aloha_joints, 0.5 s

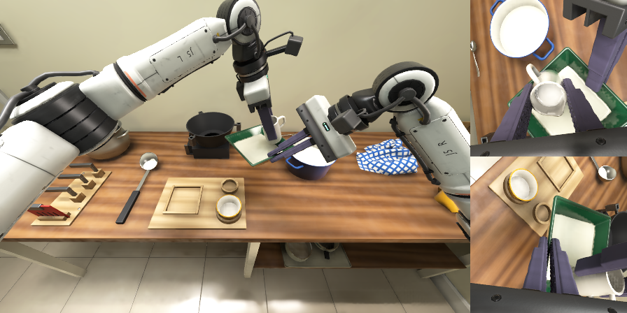R joints 58 43 -35 116 -96 90 -67, 471 -107 203, 27 55 -79, 72 42 55, 6. L joints 96 2 -70 65 -90 86 -33, 543 -105 242, 14 -39 -91, -98 6 -18, 46. Torso joints 312. Base. Head 0 42. Camera 154 0 487, 74 0 -67, 0 -100 0
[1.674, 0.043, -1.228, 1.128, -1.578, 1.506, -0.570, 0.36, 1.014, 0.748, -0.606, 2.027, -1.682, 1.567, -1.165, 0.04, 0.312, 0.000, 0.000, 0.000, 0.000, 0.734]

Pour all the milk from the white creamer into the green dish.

[1.504, 0.261, -1.147, 1.456, -1.642, 1.224, -0.515, 0.28, 1.005, 0.757, -0.597, 2.039, -1.684, 1.554, -1.168, 0.00, 0.312, 0.000, 0.000, 0.000, 0.000, 0.734]
